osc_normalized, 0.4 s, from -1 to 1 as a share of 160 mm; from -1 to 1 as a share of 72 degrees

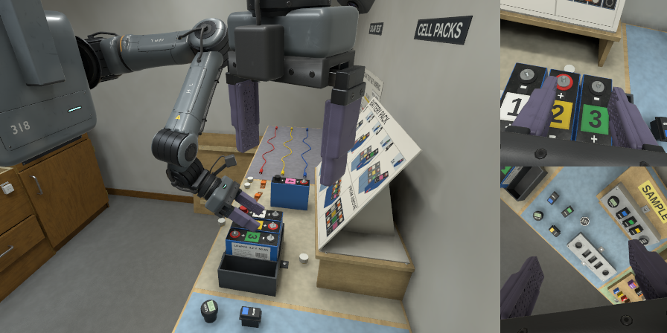R 604 -218 453, 2 6 -100, 85 -53 -1, 94. L 517 66 145, 83 0 -55, 0 -100 0, 57. Base. Camera 621 -468 563, -19 87 -45, 98 20 -2

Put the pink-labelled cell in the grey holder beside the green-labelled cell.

[0.000, 0.000, 0.000, 0.000, 0.000, 0.000, -1.00, 0.130, 0.529, 0.032, -0.001, 0.000, -0.007, -0.21, 0.000, 0.000, 0.000]
